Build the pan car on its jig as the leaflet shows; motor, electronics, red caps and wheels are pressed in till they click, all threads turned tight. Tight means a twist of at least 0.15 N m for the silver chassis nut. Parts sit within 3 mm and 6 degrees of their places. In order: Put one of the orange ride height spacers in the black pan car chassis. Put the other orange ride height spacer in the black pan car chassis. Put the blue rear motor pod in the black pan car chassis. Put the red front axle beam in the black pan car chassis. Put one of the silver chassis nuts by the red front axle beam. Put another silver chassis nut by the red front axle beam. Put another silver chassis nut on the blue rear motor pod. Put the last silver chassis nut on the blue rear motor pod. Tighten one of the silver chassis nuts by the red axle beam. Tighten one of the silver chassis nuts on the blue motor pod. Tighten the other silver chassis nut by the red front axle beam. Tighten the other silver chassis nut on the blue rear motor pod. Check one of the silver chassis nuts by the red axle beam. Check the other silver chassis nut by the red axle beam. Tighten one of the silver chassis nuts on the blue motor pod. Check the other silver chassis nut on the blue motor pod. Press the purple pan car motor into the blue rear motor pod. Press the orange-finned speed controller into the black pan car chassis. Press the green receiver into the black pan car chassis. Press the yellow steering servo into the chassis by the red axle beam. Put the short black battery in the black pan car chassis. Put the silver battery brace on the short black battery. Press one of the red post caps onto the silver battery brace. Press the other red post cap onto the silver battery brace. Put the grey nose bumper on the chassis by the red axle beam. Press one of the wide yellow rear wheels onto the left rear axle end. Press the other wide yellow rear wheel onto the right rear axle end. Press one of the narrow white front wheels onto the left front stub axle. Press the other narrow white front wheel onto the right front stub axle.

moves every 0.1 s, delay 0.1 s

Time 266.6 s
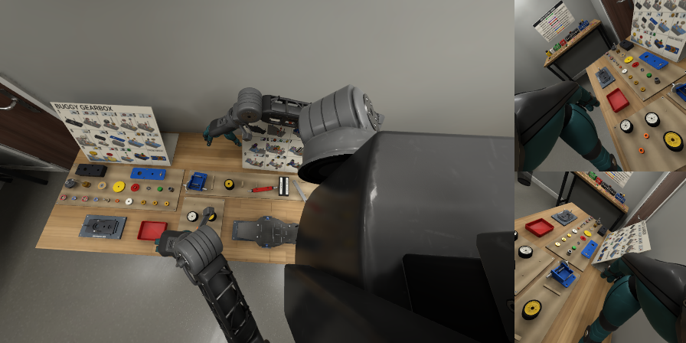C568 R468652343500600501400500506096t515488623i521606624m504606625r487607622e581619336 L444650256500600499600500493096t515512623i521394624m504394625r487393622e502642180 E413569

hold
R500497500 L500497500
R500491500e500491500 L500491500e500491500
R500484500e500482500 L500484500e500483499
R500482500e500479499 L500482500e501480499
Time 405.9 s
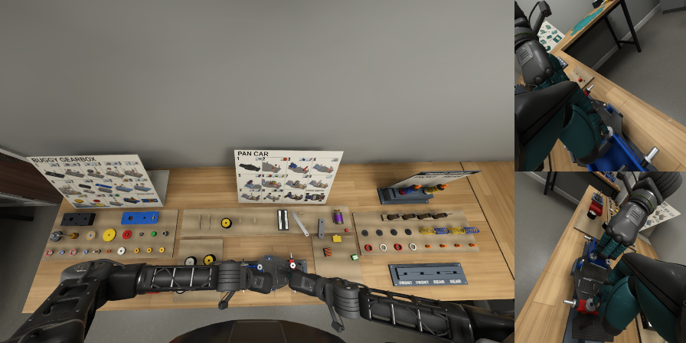C569 R540706216501600500402501521000t521544580i517548625m506544574r490541566e635605206 L503708214499600499402499520000t521456580i517452624m506456574r490460566e394635223 E500569

R498501499499468500500 L499501499500469500500
R498500500499466500500e491502541 L499500500500466500500
R499500500500463500500 L500500499501463500500
R499500499500460501500 L500500498501461501500
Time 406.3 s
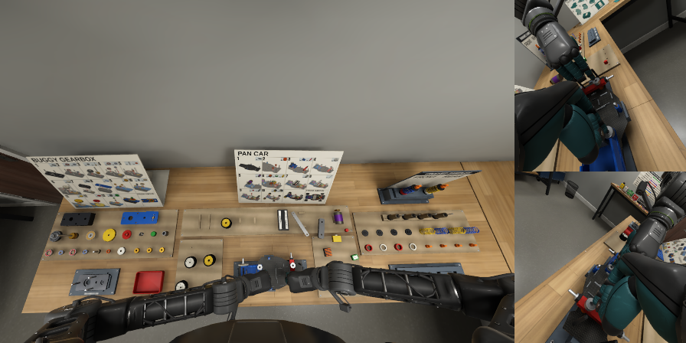C569 R539704218502600500403502477000t521544580i517548625m506544574r490541566e633603222 L501706215500600499403499475000t521456580i517452624m506456574r490460566e392634202 E500569

R498500499500453501500 L500501498500454501500e529495427
R498500500500446500500 L500500500500446501500
R498500499500442500500 L500500498501441501500e555488429
R499500499500441500500 L500501498501441501500
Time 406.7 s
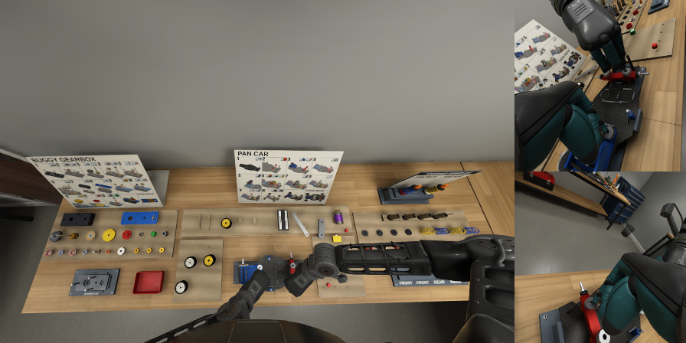C569 R538704218501600501438501422000t521544580i517548625m506544574r490541566e623607242 L502706215500600498439498421000t521456580i517452624m506456574r490460566e403632171 E500569

R499507499500459500500 L501507501501459501500
R499516496500482500500 L501514503501482500500
R499516495 L501513503
R499510500501501500500 L502511499499502500500i499497501
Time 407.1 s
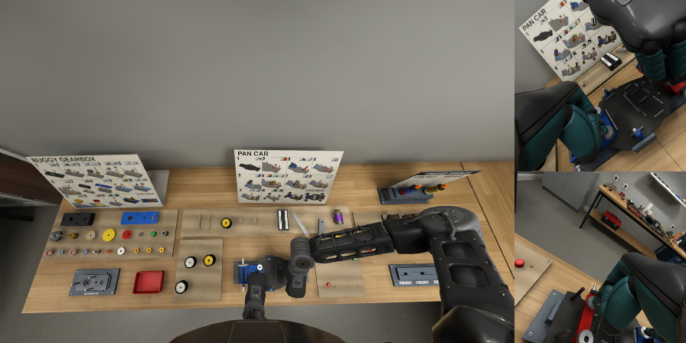C569 R537706217500600499491499400000t521544580i518544623m506544574r490541566e609612255 L501708216500600500493500400000t521456580i518456623m506456574r490460566e421629156 E500569

R499510503501521499500i498507503 L503510497499520501500i499495502
R499509504501544499500i498509503 L504510497499544501500i499493503e458512535
R499509505500557500500i498509503 L504510496499557501500e445515556
R500509505500560500500 L503510496499560500500e448515571
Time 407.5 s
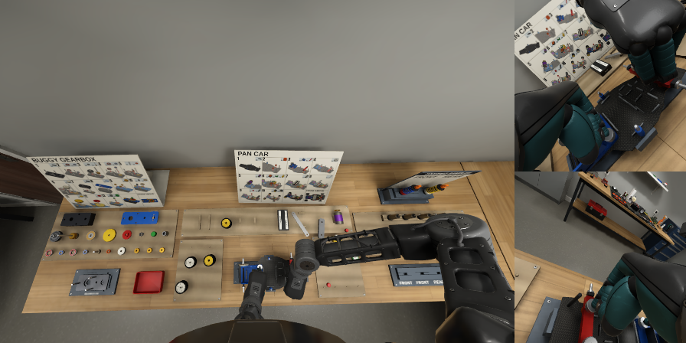C569 R538708215501600500463500407000t521543581i519540622m506544574r490541566e616613248 L503710215500600500465500406000t521456580i519460622m506456574r490460566e414633161 E500569

R500509504500554500500 L501509494500554500500i498487505e460512575
R501509503500546500500i498511504 L500509494500547501500i497484505
R502509503500542500500i498512504 L499509494500542501500
R502509502499539499500 L499509495500539501500i497483506
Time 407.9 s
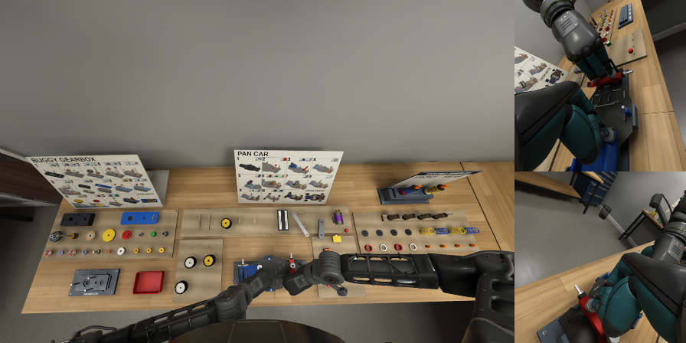C569 R537707217501600500409501458000t521542581i519540621m506544574r490541566e629607229 L503708216500600500410500457000t521457580i519460621m506456574r490460566e395635192 E500569

R503509502499536499500i497515505e506502458 L499509496500536501500i497482505
R503509501500535500500i497516505e503502462 L498510497499535501500i497481505
R503509500500534500500i497517505e501503463 L497509497499534501500i497480506
R503509500500534500500i497518506e498505463 L496509497500535501500i496478507
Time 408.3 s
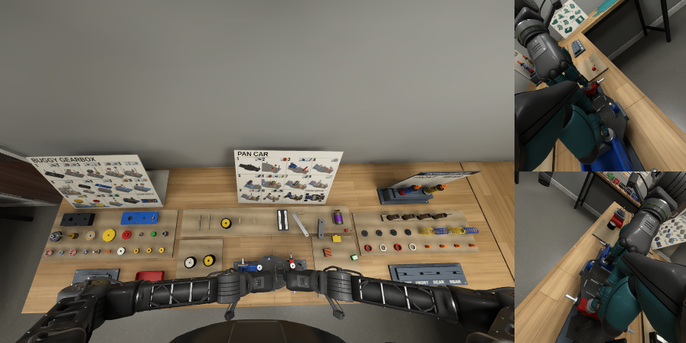C569 R538709217501600500400502508000t521542581i519539621m506544574r490541566e633608211 L505711214500600500400500507000t521456580i518458621m506456574r490460566e395637217 E500569

R502509500500535500500i497519506e495507461 L496509497501536500500i496477507
R502509500500536500500i496519506e491509458 L496509497500536500500
R503509499499541500500i496522506e486511454 L496510497500540501500i496479506
R503508499499551500500i496524507e478515448 L496510497501550501500i496479505e546489551
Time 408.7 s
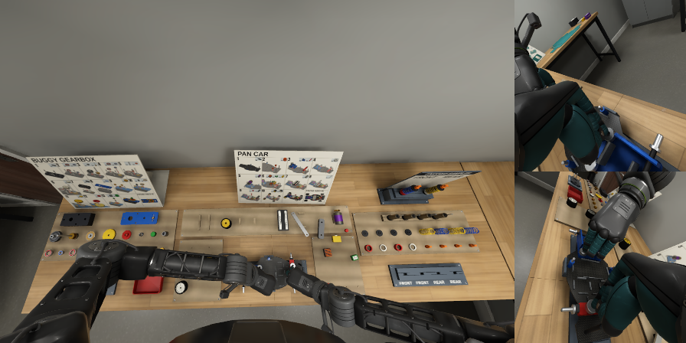C569 R539709217501600499415502552000t521543581i519539621m506544574r490541566e632610196 L505710214501600500416501554000t521456580i518456622m506456574r490460566e402633240 E500569

R502508499500559500500i495528507e468520443 L495510498501559501500i497480505e556491545
R502508499500562499500e458524442 L494510499500562501500i497480505
R501508499500563500500e449524445 L493510499500563501500i497486505e562497520
R501509500500563500500e441524449 L493509500500562500500i498488505e558503506
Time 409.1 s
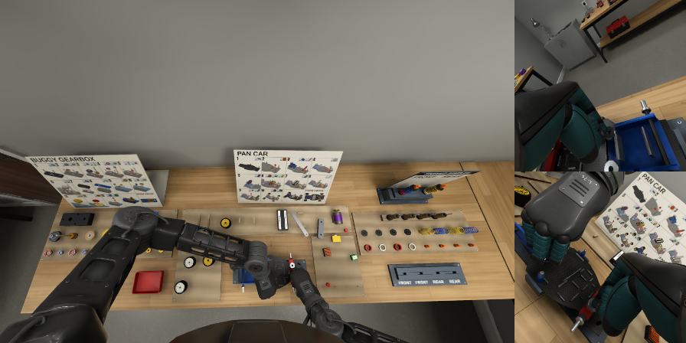C569 R538707217501600498476502597000t521543581i518541622m506544574r490541566e621614175 L504709214500600500478500597000t521456580i518454622m506456574r490460566e422627261 E500569

R500504499501552499500i495527506e447518460 L494505502500551500500i498491504e541507495
R498495498501528499500i495528506 L495497505500528500500i498490504e518506494
R499491500i495527505 L497493505i499495503e503501498
R502492504502502500500 L499494504500502500500i500499501e499499501
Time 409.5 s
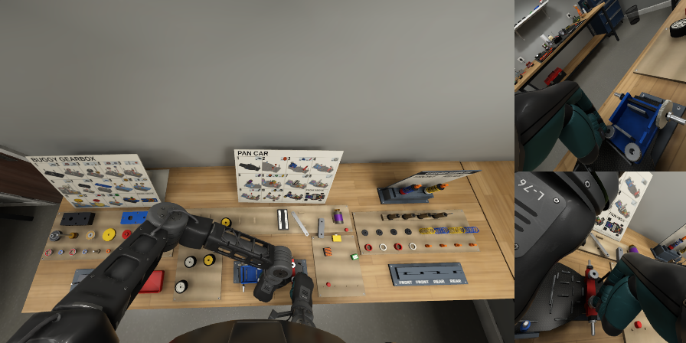C569 R537705214500600497542502591000t521544580i517550625m506544574r490541566e602620159 L502708214500600500543500590000t521456580i517449624m506456574r490460566e439628261 E500569

Ri501495499 L501497502i501505499
Ri503481497 Li501505499
Ri503481496 Li500504499
R501501501500489500500i502488497 L500501501500489500500
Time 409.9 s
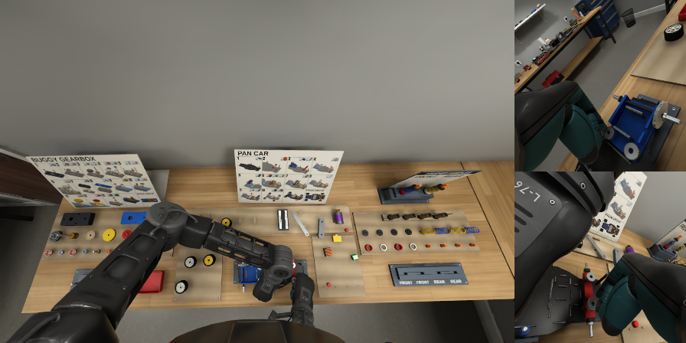C569 R538703215500600499543501590000t521544580i515564628m506544574r490541566e603619159 L502706215500600500545500589000t521456580i517449625m506456574r490460566e438628262 E500569

R501501501500467500500 L500502500500466501500
R502501502501448500500i500497499 L500502500500447501500
R501501502501440500500i500499500 L500501501500440500500
R500501501500439500500 L500500501500439500500
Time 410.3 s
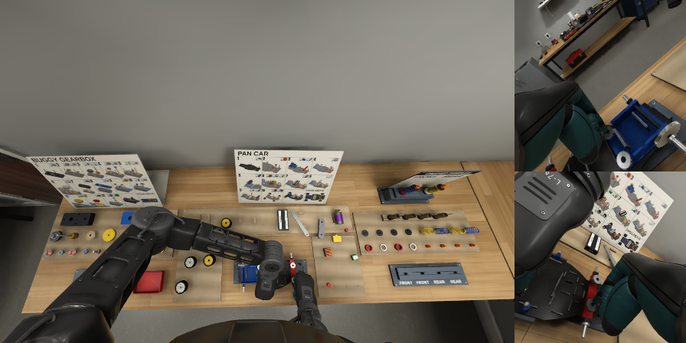C569 R538704216501600499503501600000t521544580i517548624m506544574r490541566e615615167 L502706215499600500504500600000t521456580i517452625m506456574r490460566e426630258 E500569

R499501501500439501500 L499500501500439500500
R499500501500444501500 L499500500500444499500
R499499501500454501500 L499500499500455499500
R499499501500463501500 L499501499501464499500
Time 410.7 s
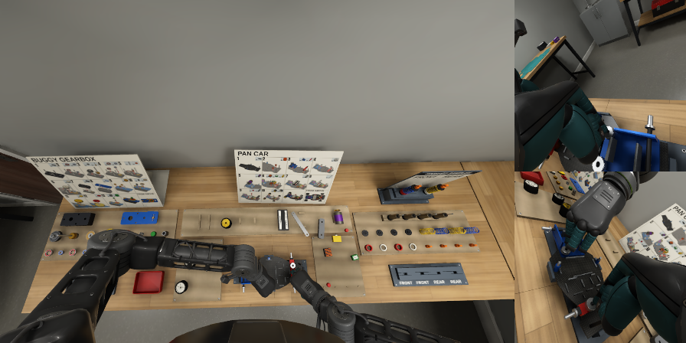C569 R539704216503600499427502568000t521544580i517548624m506544574r490541566e631606189 L502706215498600499427499568000t521456580i517452625m506456574r490460566e403632243 E500569

R500500501500467501500 L500501500501467500500
R499501500499468501500 L500500500500468500500
R500501500499468500500 L500500500500468500500
R499500501500468500500e498500534 L499500500501469500500
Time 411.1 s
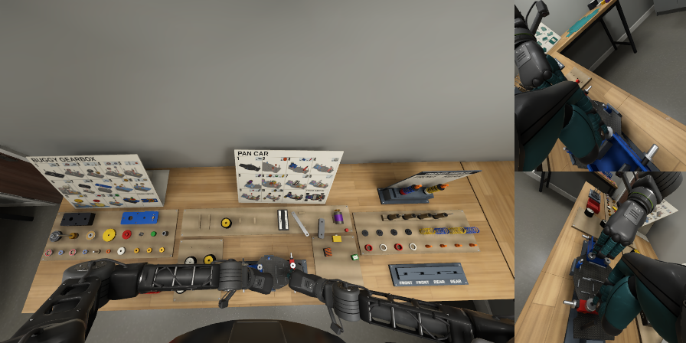C569 R539704217502600500405502530000t521544580i517548624m506544574r490541566e634604205 L502706215498600499405499530000t521456580i517452625m506456574r490460566e394634225 E500569

R499500500500468501500 L499501499501469500500
R498500498499465501500 L500501499501466500500
R499500500500462500500e488505542 L500500499501462500500
R499500500500459500500 L500500499501459500500
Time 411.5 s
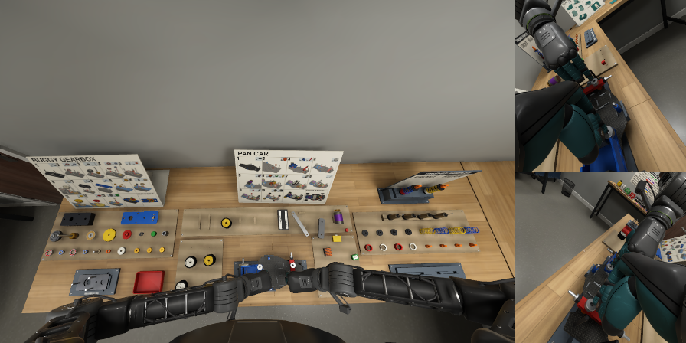C569 R539704218502600500402502479000t521544580i517548624m506544574r490541566e633604221 L502706215499600499402499478000t521456580i517452625m506456574r490460566e392635202 E500569

R498500498499453500500 L500500498501454501500
R498500500500447500500 L500501499500447501500e544488422
R499500499500442500500 L500501498500442501500e555486429
R499501499500440500500 L500500499501440501500
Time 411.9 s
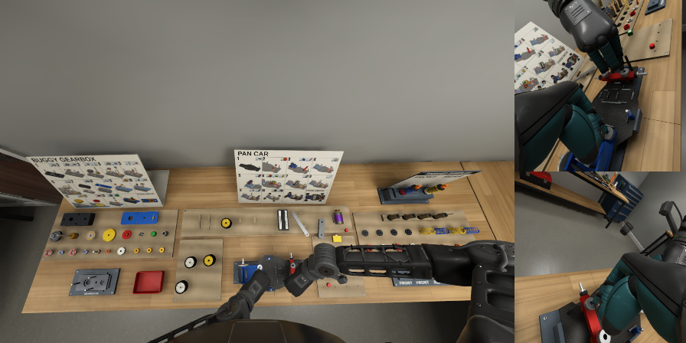C569 R538704218501600500428501430000t521544580i517548624m506544574r490541566e624608239 L502706215499600499429498429000t521456580i517452625m506456574r490460566e403632171 E500569

R499506498500456500500 L501505500501456501500
R499514496500480500500 L501514502501480501500
R499514497 L500514504501495501500
L501511500500500500500
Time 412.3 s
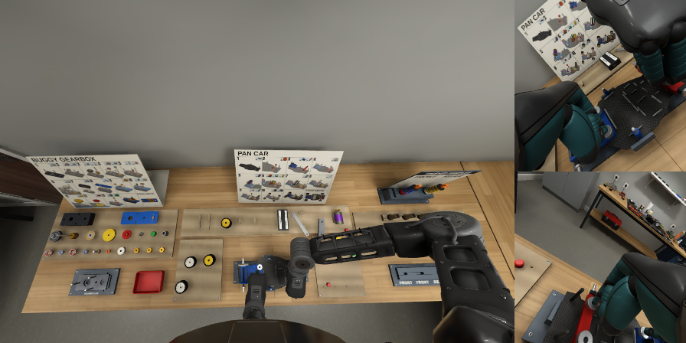C569 R537706217501600500491500400000t521544580i518545624m506544574r490541566e610613252 L502708215499600499492499400000t521456580i518456623m506456574r490460566e422628155 E500569

R499509503501518499500 L502510498499518500500i499495502e482508515
R499509504501542499500i499505502 L503510497499542501500e457513534
R499509505501557500500 L504510497499557501500i499493503e445517553
R500508505501560500500i498507503 L504510496499560500500i499492503e447517570
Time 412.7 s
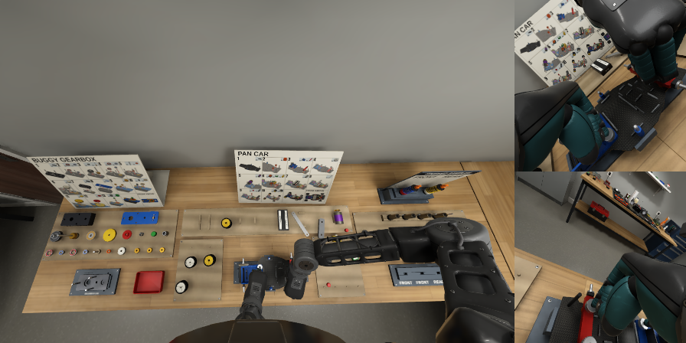C569 R538708215502600500465500406000t521544580i518541622m506544574r490541566e617614246 L503710215499600500467500406000t521456580i519460622m506456574r490460566e415632160 E500569

R501508505500555500500i498511504 L502509495499555500500i498490504e457514577
R502508504500548500500i498513504 L501509494499548501500i498488504
R502507502500544500500i497514505 L500509495500544501500i498488505
R502507502500540500500i497515505 L498509495499540501500i497483506
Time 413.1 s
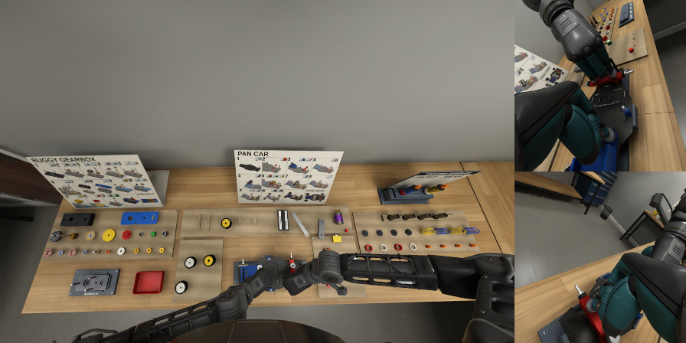C569 R537707217502600499410502457000t521543581i519540622m506544574r490541566e629607228 L504709216500600500410500456000t521457580i519461621m506456574r490460566e396635191 E500569

R501508501500536500500i497516505 L496509495499537501500i497480507
R502508500501534500500i497517505e503502459 L496509496500535501500i497482506
R503507500500534499500i497515505e501502463 L497509496500534501500i497480506
R503507500500535500500i497516505e498503465 L497510497500535501500i496479506
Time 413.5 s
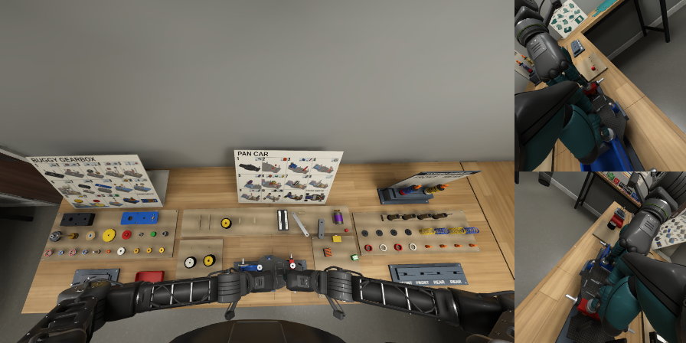C569 R538707218502600500400502508000t521543581i519540621m506544574r490541566e633607210 L504709215500600500400500507000t521456580i518459622m506456574r490460566e394635217 E500569

R502508500500536500500i497517505e495506464 L496509497500536500500i496478506
R502507500500536500500e492507462 L495509498500536500500i496478506
R501507500500541500500i496519505e486511456 L495510498500540501500i496478506
R501507500500551500500i496520506e478515448 L495510498500550501500i496476506
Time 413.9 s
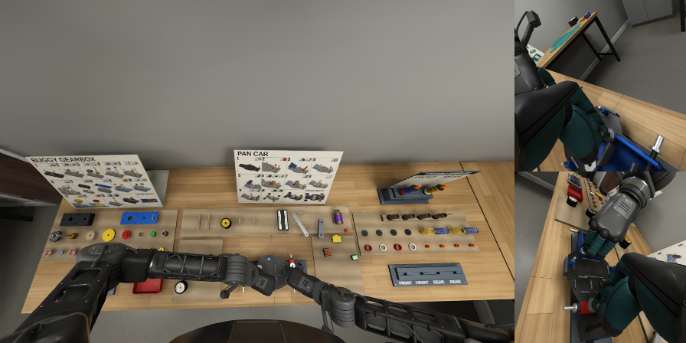C569 R538707217502600499415503553000t521543581i518541622m506544574r490541566e632607196 L504708215500600500416500554000t521456580i518455622m506456574r490460566e401632240 E500569

R501507500500559500500i496521506e468520443 L495511498500559501500i497480505
R501507499500562500500i496522506e458523442 L494511499500562501500
R501507498500562500500i496524506e449524444 L494511498500563500500i497483503
R500507498500562500500i496525506e440523448 L492511499500563500500e559502507
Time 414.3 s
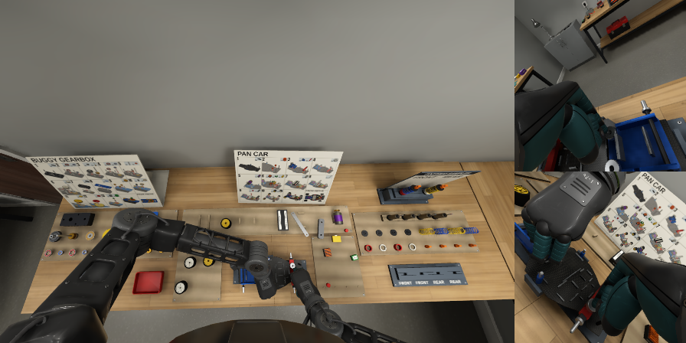C569 R539708216502600498476502597000t521544580i518541622m506544574r490541566e621616174 L505710213500600500477500597000t521456580i517452625m506456574r490460566e423629258 E500569

R499503498501552500500i495525506e446516460 L493507501500551501500e544505497
R498496498501529500500i495527506 L495499503500528501500i498485503e522502498
R499492501i496525504 L497494505
R502493504 L500494503i499493501
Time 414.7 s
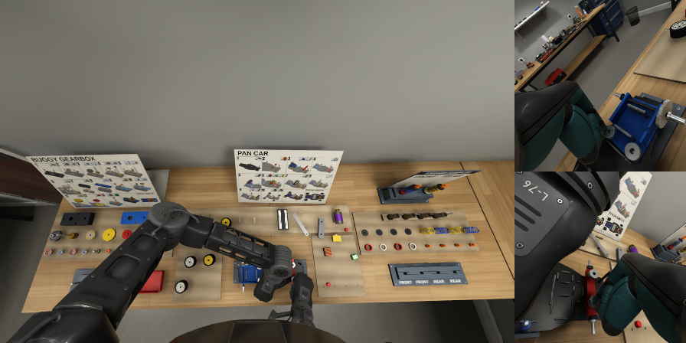C569 R537705214500600497542502591000t521544580i517550625m506544574r490541566e602619158 L502708214499600499544501590000t521456580i516445626m506456574r490460566e440627262 E500569

Ri499506501 Li501506499
Ri502488498 Li501509498
Ri503484497 Li501508498
Ri502486497
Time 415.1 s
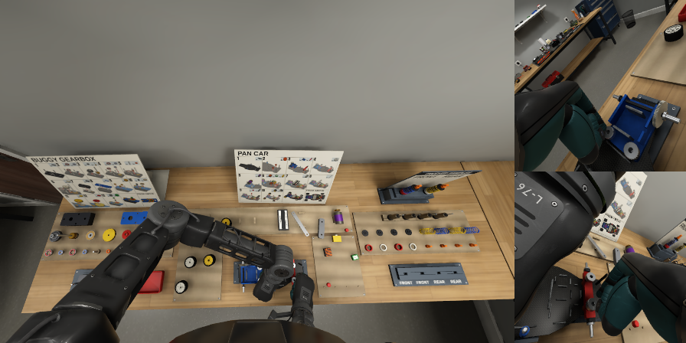C569 R538703215500600499543501590000t521544580i515563628m506544574r490541566e602619158 L502706215499600499545501589000t521456580i517448626m506456574r490460566e440627263 E500569

R500499500i501493498 L500499500
R500493500500496500500i500497499 L500493501500496500500
R500487501500491500500 L500487502500491500500
R500489503500482500500 L500489502500482500500
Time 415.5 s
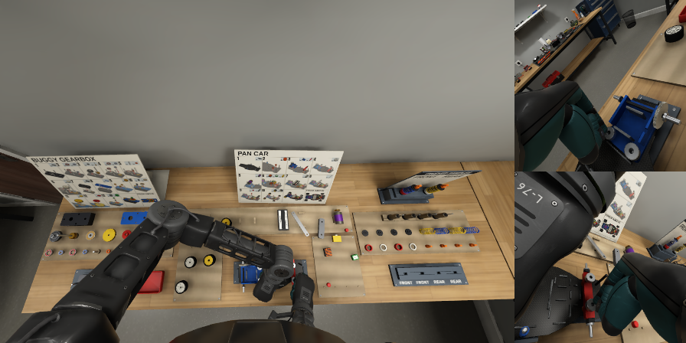C569 R538702215500600499542501591000t521544580i517548625m506544574r490541566e603618158 L502705215499600499543501590000t521456580i517452625m506456574r490460566e439626263 E500569

R499495504500473500500 L499495502500473500500
R499499504501468500500 L499499503500467500500
R500500504501466500500 L499500504500466500500
R500500504500466500500 L500501504500466500500
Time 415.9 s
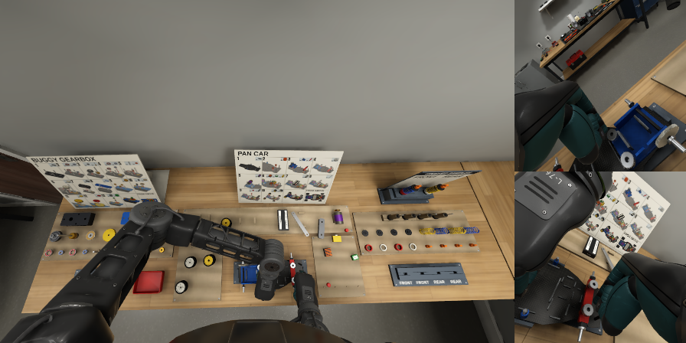C569 R538699217501600499508501600000t521544580i517548625m506544574r490541566e614614165 L502702216499600499509501600000t521456580i517452625m506456574r490460566e427627261 E500569

R500500505500466501500 L500501503500466500500
R499500504500466501500 L499500503500466500500
R500500504500466500500 L499500503500466500500
R499499504500466500500 L499500504500466500500
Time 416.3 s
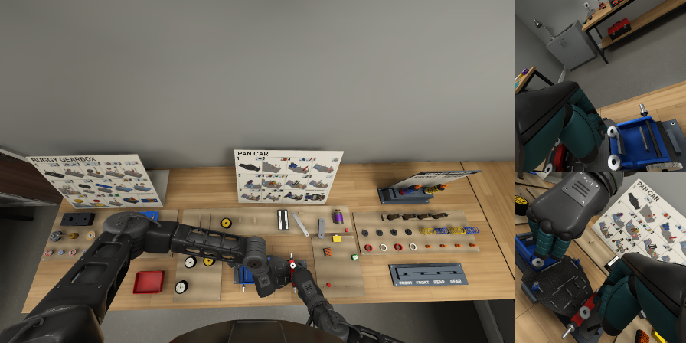C569 R538699218502600499459502591000t521544580i517548625m506544574r490541566e626609178 L502702217499600499460500592000t521456580i517452625m506456574r490460566e412628255 E500569

R500499505500466500500 L499500504501466500500
R500500504500466501500 L499500503501466500500
R500500504499466501500 L500499502500466499500
R500500504499466500500 L500499503500466499500
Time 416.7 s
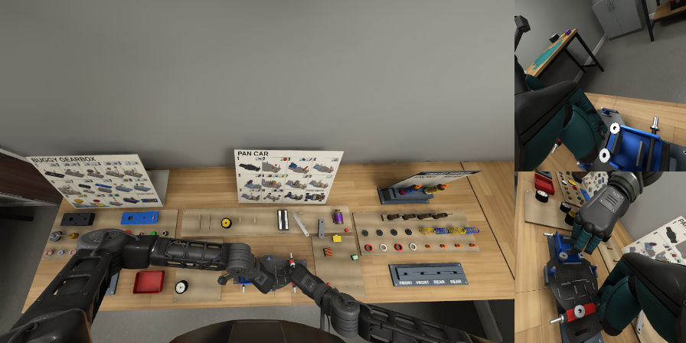C569 R538699220502600500421502561000t521544580i517548625m506544574r490541566e633604193 L502702219499600500421499562000t521456580i517452625m506456574r490460566e400629244 E500569

R499500505500467500500 L499500503500467500500
R499500504500467500500 L499500503500468500500
R500500503500467500500 L500500503501468500500
R500499504500467500500 L500500503501467500500
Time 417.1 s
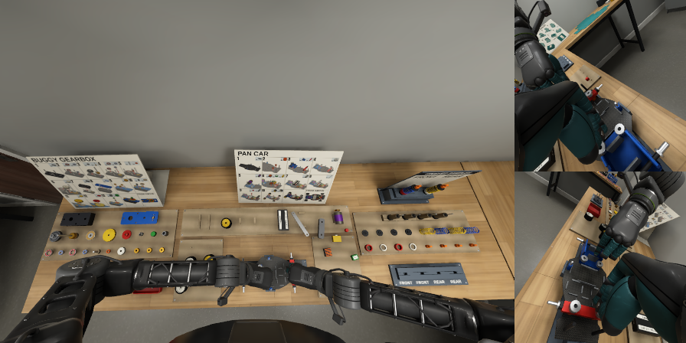C569 R539699223503600500402503519000t521544580i517548625m506544574r490541566e635602209 L502701220499600499402500518000t521456580i517452625m506456574r490460566e392632227 E500569

R499499504499466500500 L500500502500466500500
R499499504499465500500 L499500503500465501500
R499499504499465500500 L499499504501465501500
R500499504500465500500 L500499503501466500500e514502450
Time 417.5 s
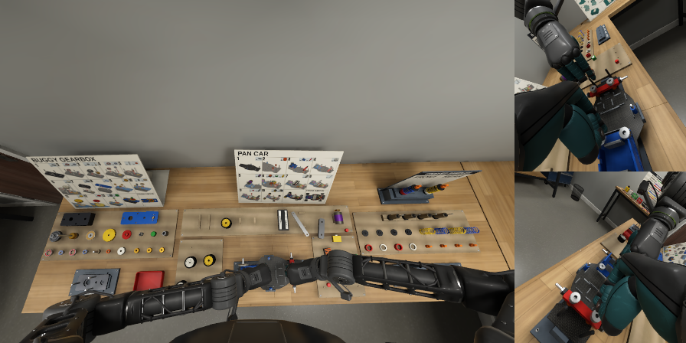C569 R538698225503600500404503471000t521544580i517548625m506544574r490541566e633602224 L501701221499600499405499470000t521456580i517452625m506456574r490460566e391634205 E500569

R499500505500466501500 L500500503501466500500
R499500505500466500500 L500500504501466501500
R500499503499466500500 L501499503500465501500
R499499504500466500500 L501499503500465500500e531500461
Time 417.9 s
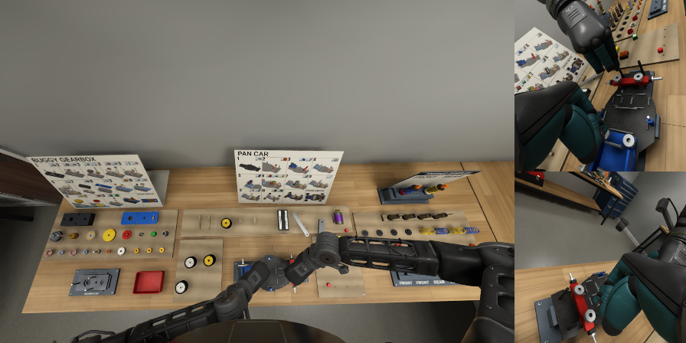C569 R538698227502600501429502429000t521544580i517548625m506544574r490541566e627605236 L501701222499600499431499428000t521456580i517452625m506456574r490460566e398635184 E500569

R499499505500466500500 L500500503501466500500
R499500505500466500500 L500499504501466501500
R500500504500466500500 L500499503500466501500
R500500504500467499500 L501499503500466500500e539498478
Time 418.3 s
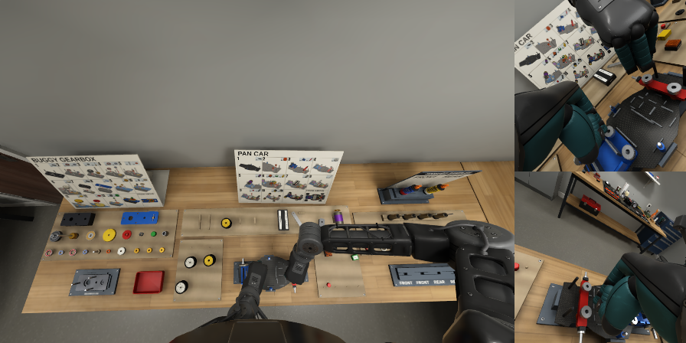C569 R537698229501600500472501404000t521544580i517548625m506544574r490541566e618609248 L501700224500600499474499403000t521456580i517452625m506456574r490460566e412634168 E500569

R499500504500469499500 L500500504501466500500
R499507503500478500500 L500500504500467501500
R501517501500488500500 L500500503500469501500
R501517500 L501507502500477500500
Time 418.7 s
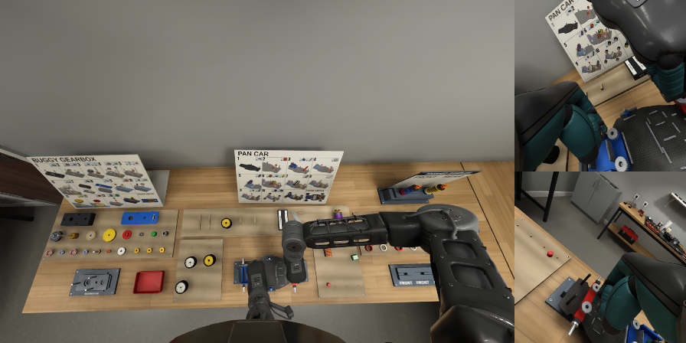C569 R538701230502600500514500401000t521544580i517548625m506544574r490541566e608614256 L502702224500600499523499403000t521456580i517452625m506456574r490460566e429635159 E500569

L500517501500488500500
L500516501
L500508501
L500502500500500500500
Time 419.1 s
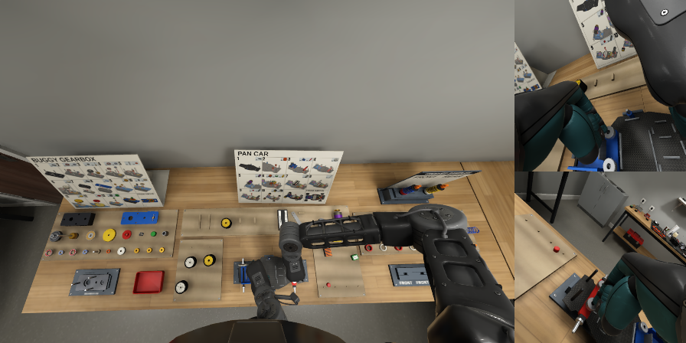C569 R537703231502600500518500402000t521544580i517548625m506544574r490541566e605614257 L502705226500600499544500410000t521456580i517452625m506456574r490460566e437633159 E500569

hold
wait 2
L500499499
R499500500
hold
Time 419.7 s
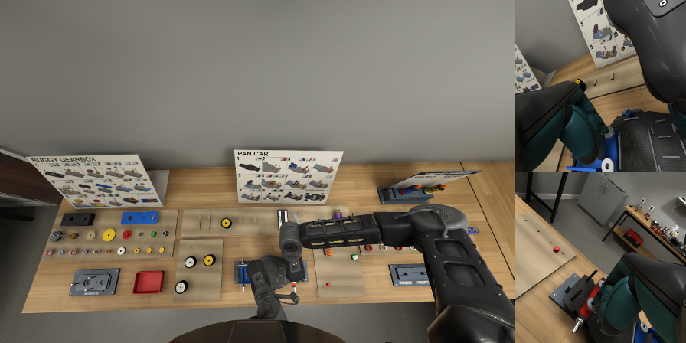C569 R537703231502600500518500402000t521544580i517548625m506544574r490541566e605614257 L502705226500600499544500410000t521456580i517452625m506456574r490460566e437633159 E500569

hold
hold
R501508498 L499508502
R502515496 L498514504
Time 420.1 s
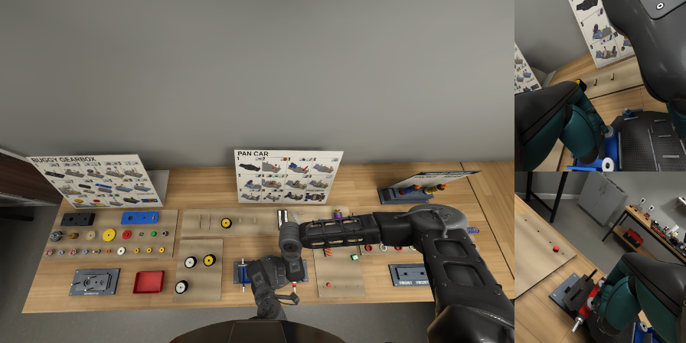C569 R537703231502600500518500402000t521544580i517548625m506544574r490541566e605614257 L502705226500600499544500410000t521456580i517452625m506456574r490460566e437633159 E500569

R502512496 L499511503
R501509501501504501500i500502501 L501509500500504500500
R500509503501525500500e517498488 L502509500500524500500e471508512
R499509504501547500500i499506502e533494474 L503508500499547500500i499495502e446510523
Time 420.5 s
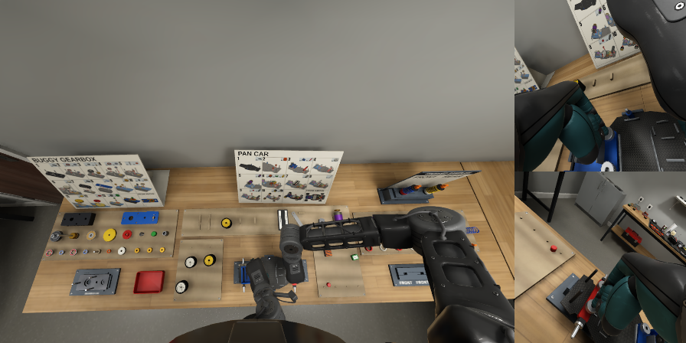C569 R538707228502600500512500401000t521544580i518542622m506544574r490541566e606617255 L502709226499600500539501408000t521456580i518457623m506456574r490460566e437636159 E500569

R499508505500559500500e541491462 L502508500499559501500i499494502e435508534
R500508505500562500500e540489457 L503508498499562500500e436506545
R500508504501562500500i498508503e536488456 L503508498499562500500e440505558
R501508504501560500500i498509503 L502508498500560500500i499492503e449503571
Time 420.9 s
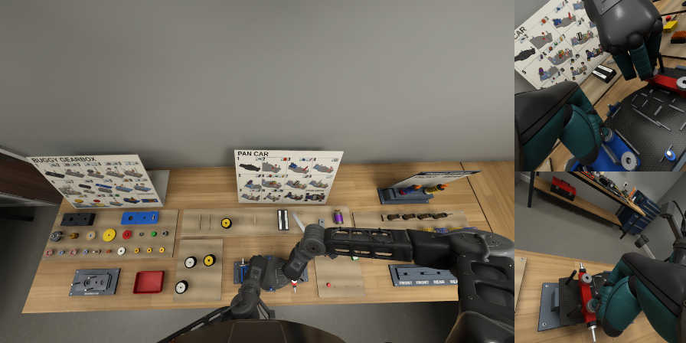C569 R538707229503600500435501424000t521542581i519541622m506544574r490541566e621613241 L503709227500600500459500409000t521457581i518459622m506456574r490460566e413638172 E500569

R502508504501553500500i498510503 L500508497500553501500i498491503
R503508503500545500500i498511504 L498507498500545501500i498489504
R502508502500540501500i498512504 L498507497500541501500i498488504
R502508502501537500500 L497508498500538501500i498488504
